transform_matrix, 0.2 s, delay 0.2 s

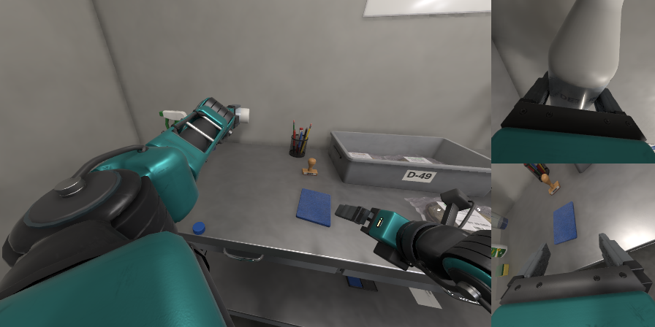R 453 142 107, 46 65 -61, 51 -75 -41, 94. L 548 820 191, 82 57 -6, 7 0 100, 75. Camera 91 75 416, 49 71 -51, 82 -57 0
right matrix: 0.726 0.511 0.460 0.453 0.122 -0.754 0.646 0.142 0.677 -0.412 -0.609 0.107; gripper: 0.094
left matrix: -0.566 0.074 0.821 0.548 0.823 0.000 0.568 0.820 0.042 0.997 -0.061 0.191; gripper: 0.075

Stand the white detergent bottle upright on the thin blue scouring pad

right matrix: 0.725 0.512 0.460 0.453 0.122 -0.754 0.646 0.142 0.677 -0.412 -0.609 0.107
left matrix: -0.530 0.279 0.801 0.547 0.796 -0.161 0.583 0.821 0.292 0.947 -0.137 0.171; gripper: 0.066
